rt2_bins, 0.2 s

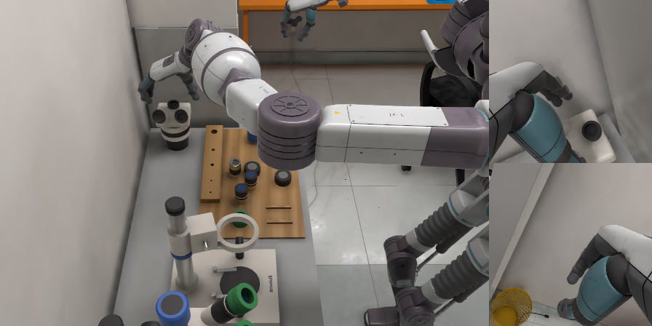R 441 -600 1052, 18 -3 -98, 97 -17 18, 15, tips 22 33 154, 23 83 155, 9 55 93. L 821 -273 1044, -1 -16 -99, -100 1 1, 114, tips 21 9 153, 34 -125 155, 9 -125 155. Base. Camera 618 868 1893, 0 -71 -70, -100 1 0

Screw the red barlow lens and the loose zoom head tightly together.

0 128 128 128 128 128 128 223 128 128 128 128 128 128 128 128 128 129 125 116 128 128 128 11 128 128 128 128 128 128 128 128 128 128 128 128
